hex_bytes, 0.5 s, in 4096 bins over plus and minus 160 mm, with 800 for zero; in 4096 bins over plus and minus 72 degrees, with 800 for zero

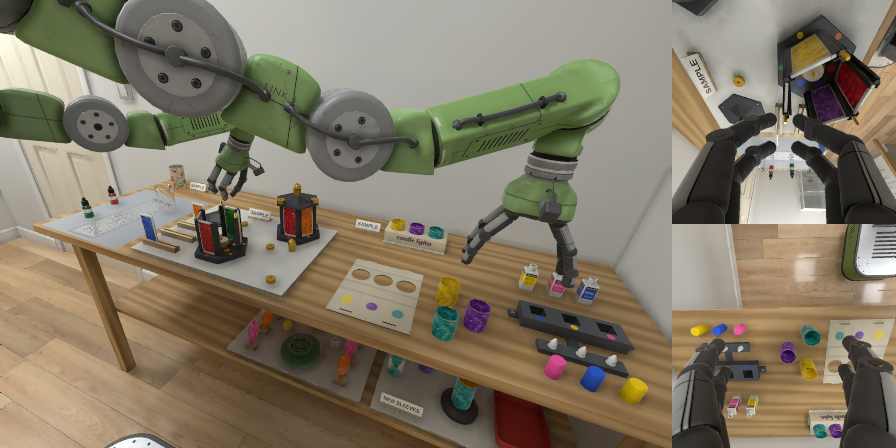R 311 268 424, 0 100 0, -93 0 37, 126, tips 18 -74 147, 18 74 147, -18 74 147, -18 -74 147. L -312 318 832, -40 90 16, -36 1 -93, 17, tips 18 17 146, 18 -16 146, -18 -17 146, -18 17 147. Base. Camera 499, 2 44 90, 100 -4 0

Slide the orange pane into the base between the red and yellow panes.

8028077FB80080080000080080080080080080080080080080080080040C897AAB802813804DC6800800800800800800800800800800800800800800800
